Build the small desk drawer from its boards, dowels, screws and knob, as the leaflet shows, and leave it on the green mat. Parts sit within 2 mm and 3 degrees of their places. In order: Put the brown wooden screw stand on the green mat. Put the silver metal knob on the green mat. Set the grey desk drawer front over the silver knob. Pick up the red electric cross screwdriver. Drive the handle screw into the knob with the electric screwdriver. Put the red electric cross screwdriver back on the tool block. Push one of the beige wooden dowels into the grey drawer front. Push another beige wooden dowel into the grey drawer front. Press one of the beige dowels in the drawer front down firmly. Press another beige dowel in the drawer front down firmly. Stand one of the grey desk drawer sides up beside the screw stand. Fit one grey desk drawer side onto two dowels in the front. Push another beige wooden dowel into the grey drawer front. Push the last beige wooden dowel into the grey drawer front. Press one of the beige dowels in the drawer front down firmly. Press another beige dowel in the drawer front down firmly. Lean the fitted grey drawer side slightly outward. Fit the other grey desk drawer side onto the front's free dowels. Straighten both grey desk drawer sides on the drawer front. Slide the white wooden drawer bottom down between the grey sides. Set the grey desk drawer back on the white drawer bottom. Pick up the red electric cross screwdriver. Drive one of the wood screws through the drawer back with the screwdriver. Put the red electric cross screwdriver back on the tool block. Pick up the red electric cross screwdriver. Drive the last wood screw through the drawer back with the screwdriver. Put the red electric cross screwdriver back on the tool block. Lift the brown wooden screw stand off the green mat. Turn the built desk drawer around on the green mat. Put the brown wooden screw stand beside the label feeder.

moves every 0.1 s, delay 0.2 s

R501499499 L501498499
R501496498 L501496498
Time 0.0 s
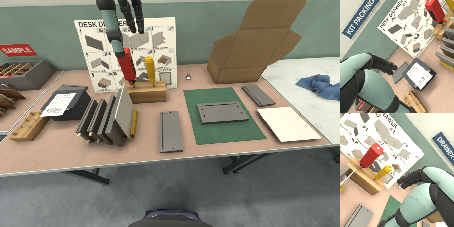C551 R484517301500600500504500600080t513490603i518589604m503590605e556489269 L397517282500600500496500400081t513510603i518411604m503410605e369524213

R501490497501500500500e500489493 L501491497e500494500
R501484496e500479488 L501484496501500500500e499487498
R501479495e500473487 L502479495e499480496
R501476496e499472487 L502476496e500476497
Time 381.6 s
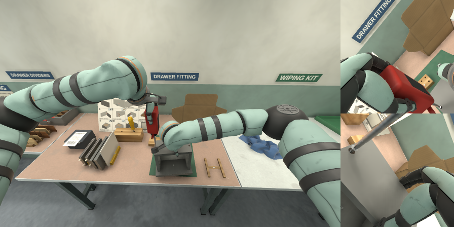C536 R507611336521598501492501600074t514496605i517583606m503583605e573549305 L485565333503600500487500401035t513489604i517441605m504441605e409541302

hold
L502506500
hold
hold
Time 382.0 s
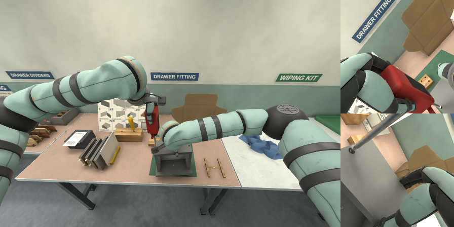C536 R507611336521598501492501600074t514496605i517583606m503583605e573549305 L485565333503600500487500401035t513489604i518441605m505441605e408541302

hold
hold
hold
L501506500
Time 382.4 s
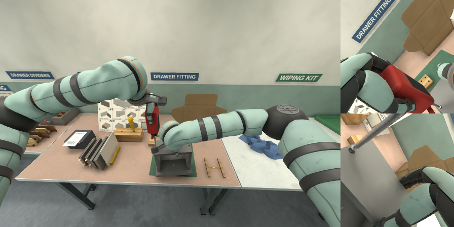C536 R507611336521598501492501600074t514496605i517583606m503583605e573549305 L485565333503600500487500401035t513489604i518441605m505441605e409541302

L501507500
hold
hold
L502507500
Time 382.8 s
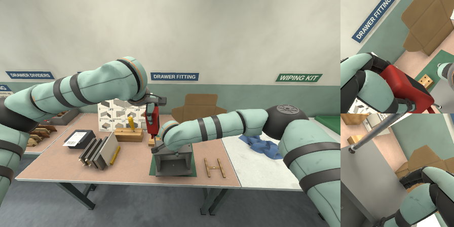C536 R507611336521598501492501600074t514496605i517583606m503583605e573549305 L485565333503600500487500401035t513489604i518441605m505441605e409541302

hold
hold
L501507500
hold
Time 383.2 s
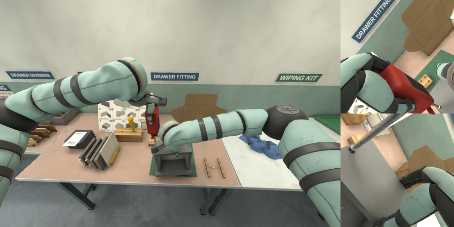C536 R507611336521598501492501600074t515496605i517583606m503583605e573549306 L485565333503600500487501401035t513489604i518441605m505441605e409541302

hold
L502507501
hold
L501507500t502453480
